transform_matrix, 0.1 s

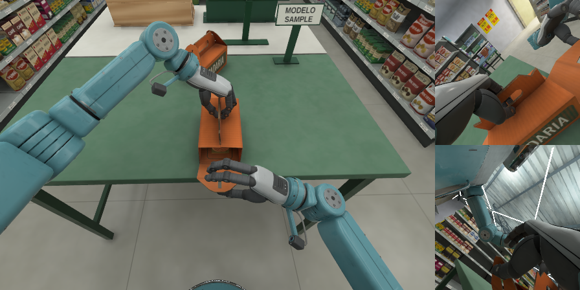R 361 0 99, 18 93 -32, 6 31 95, 52, tips 15 13 125, 21 80 125, 4 81 125. L 572 -5 91, 0 -11 -99, 1 99 -11, 1, tips 15 -41 122, 21 -57 124, 4 -57 124. Base. Head 0 53. Camera 178 0 467, 61 0 -79, 0 -100 0
right matrix: -0.983 0.062 0.175 0.361 0.186 0.310 0.932 0.000 0.003 0.949 -0.316 0.099; gripper: 0.052; thumb: 0.015 0.013 0.125; index: 0.021 0.080 0.125; middle: 0.004 0.081 0.125
left matrix: -1.000 0.013 0.005 0.572 0.013 0.994 -0.110 -0.005 -0.006 -0.110 -0.994 0.091; gripper: 0.001; thumb: 0.015 -0.041 0.122; index: 0.021 -0.057 0.124; middle: 0.004 -0.057 0.124
base: 0.000 0.000 0.000
head: 0.001 0.918

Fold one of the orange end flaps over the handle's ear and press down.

right matrix: -0.982 0.066 0.174 0.389 0.186 0.332 0.925 0.000 0.003 0.941 -0.339 0.133; gripper: 0.053; middle: 0.004 0.080 0.124
left matrix: -1.000 0.014 0.003 0.572 0.013 0.994 -0.106 -0.004 -0.005 -0.106 -0.994 0.088; gripper: 0.000; thumb: 0.016 -0.045 0.121; index: 0.021 -0.054 0.124; middle: 0.004 -0.055 0.123
